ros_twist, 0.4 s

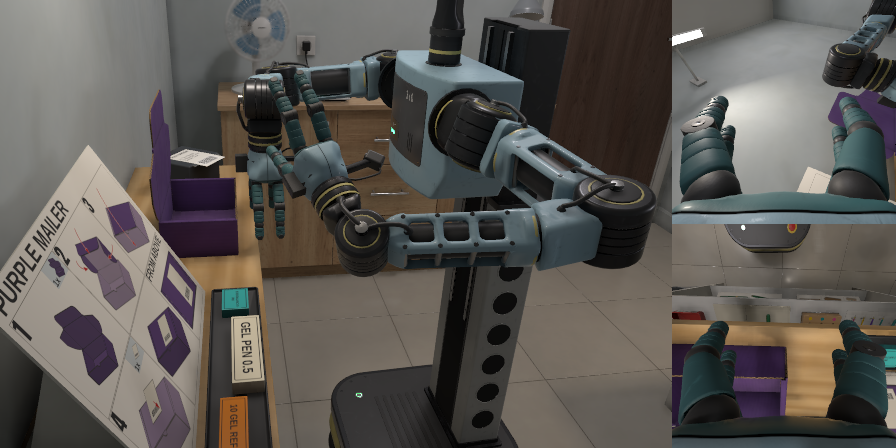R 403 80 78, 0 0 -100, 0 100 0, 112, tips 19 -66 131, 19 66 131, -19 66 131, -19 -66 131. L 391 280 318, 32 -81 49, -2 -52 -85, 112, tips 19 66 131, 19 -66 131, -19 -66 131, -19 66 131. Base. Camera 496 1067 535, -20 -88 -43, -98 21 4

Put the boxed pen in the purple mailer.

right_twist: {linear: {x: 0.000, y: 0.000, z: 0.000}, angular: {x: 0.00, y: 0.00, z: 0.00}}
right_gripper: {position: 0.112}
right_thumb: {thumb_x: 0.000, thumb_y: 0.000, thumb_z: 0.000}
right_index: {index_x: 0.000, index_y: 0.000, index_z: 0.000}
right_middle: {middle_x: 0.000, middle_y: 0.000, middle_z: 0.000}
right_ring: {ring_x: 0.000, ring_y: 0.000, ring_z: 0.000}
left_twist: {linear: {x: -0.086, y: -0.074, z: -0.208}, angular: {x: 1.44, y: -1.56, z: -0.60}}
left_gripper: {position: 0.112}
left_thumb: {thumb_x: 0.000, thumb_y: 0.000, thumb_z: 0.000}
left_index: {index_x: 0.000, index_y: 0.000, index_z: 0.000}
left_middle: {middle_x: 0.000, middle_y: 0.000, middle_z: 0.000}
left_ring: {ring_x: 0.000, ring_y: 0.000, ring_z: 0.000}
cmd_vel: {linear: {x: 0.000, y: 0.000}, angular: {z: 0.000}}
